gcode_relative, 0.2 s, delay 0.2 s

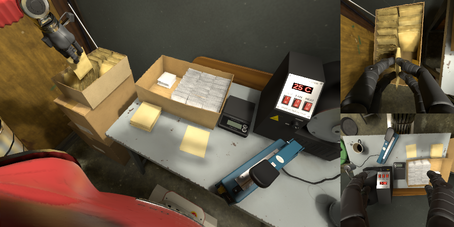R 468 -75 522, 0 0 -100, 0 100 0, 126, tips 18 -74 147, 18 74 147, -18 74 147, -18 -74 147. L 409 646 239, 29 26 -92, 5 -96 -26, 0, tips 19 3 147, 18 -11 150, -18 -6 149, -18 11 149. Camera 103 35 572, 54 28 -79, 47 -88 0

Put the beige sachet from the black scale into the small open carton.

T2 G91 G1 X-0.2 Y1.4 Z-28.6 A0.0 B3.9 C1.0 S0.0
